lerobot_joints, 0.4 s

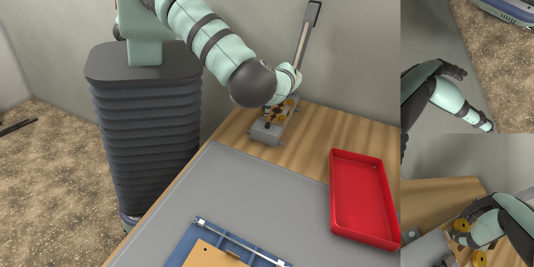R joints 37 64 -63 109 92 -45 -19, 376 -192 837, -1 -2 -100, 30 95 -2, 23, tips 15 23 104, 21 58 105, 5 58 105. L joints -29 10 0 51 0 -31 0, -103 383 500, -68 30 -67, -70 -1 71, 81, tips 13 10 103, 18 -89 104, 3 -89 105. Torso joints 310. Base. Camera -2 -906 1366, 15 75 -64, 98 -17 3
{"right_j1.pos": 37.4, "right_j2.pos": 64.1, "right_j3.pos": -62.5, "right_j4.pos": 108.8, "right_j5.pos": 91.6, "right_j6.pos": -44.8, "right_j7.pos": -18.7, "right_grip.pos": 28, "right_thumb_x.pos": 14.7, "right_thumb_y.pos": 22.7, "right_thumb_z.pos": 103.8, "right_index_x.pos": 21.1, "right_index_y.pos": 58.0, "right_index_z.pos": 104.9, "right_middle_x.pos": 4.8, "right_middle_y.pos": 58.2, "right_middle_z.pos": 104.8, "left_j1.pos": -28.6, "left_j2.pos": 10.0, "left_j3.pos": 0.0, "left_j4.pos": 51.1, "left_j5.pos": 0.0, "left_j6.pos": -30.6, "left_j7.pos": 0.1, "left_grip.pos": 100, "left_thumb_x.pos": 12.7, "left_thumb_y.pos": 10.3, "left_thumb_z.pos": 103.3, "left_index_x.pos": 17.8, "left_index_y.pos": -89.0, "left_index_z.pos": 104.3, "left_middle_x.pos": 3.4, "left_middle_y.pos": -89.5, "left_middle_z.pos": 105.3, "t1.pos": 310.0, "forward.pos": 0.0, "left.pos": 0.0, "turn_left.pos": 0.0}

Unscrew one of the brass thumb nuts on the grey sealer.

{"right_j1.pos": 16.7, "right_j2.pos": 53.0, "right_j3.pos": -44.2, "right_j4.pos": 121.8, "right_j5.pos": 42.2, "right_j6.pos": -68.8, "right_j7.pos": 58.1, "right_grip.pos": 31, "right_thumb_x.pos": 14.7, "right_thumb_y.pos": 20.4, "right_thumb_z.pos": 103.9, "right_index_x.pos": 20.9, "right_index_y.pos": 56.6, "right_index_z.pos": 104.7, "right_middle_x.pos": 4.8, "right_middle_y.pos": 58.1, "right_middle_z.pos": 104.8, "left_j1.pos": -28.3, "left_j2.pos": 10.0, "left_j3.pos": -0.1, "left_j4.pos": 50.6, "left_j5.pos": -0.1, "left_j6.pos": -30.3, "left_j7.pos": 0.2, "left_grip.pos": 100, "left_thumb_x.pos": 12.7, "left_thumb_y.pos": 10.3, "left_thumb_z.pos": 103.3, "left_index_x.pos": 17.8, "left_index_y.pos": -89.0, "left_index_z.pos": 104.3, "left_middle_x.pos": 3.4, "left_middle_y.pos": -89.5, "left_middle_z.pos": 105.3, "t1.pos": 310.8, "forward.pos": 0.1, "left.pos": 0.0, "turn_left.pos": 0.0}
